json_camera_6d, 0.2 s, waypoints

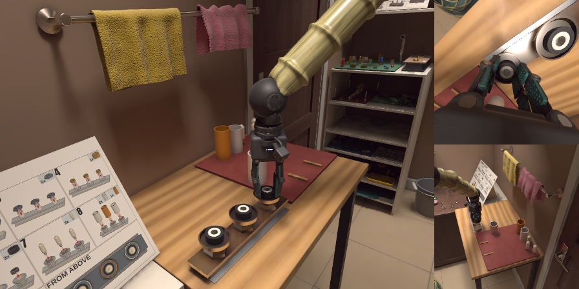R 127 107 720, 6 91 41, -100 4 5, 37. Camera 1315, -6 -91 -41
{"arm": {"position": [0.127, 0.107, 0.720], "rotation": [-0.029, 0.409, -0.912, -0.998, 0.042, 0.051], "gripper": 0.037}}

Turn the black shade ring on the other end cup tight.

{"arm": {"position": [0.127, 0.105, 0.719], "rotation": [-0.261, 0.407, -0.875, -0.963, -0.055, 0.262], "gripper": 0.025}}
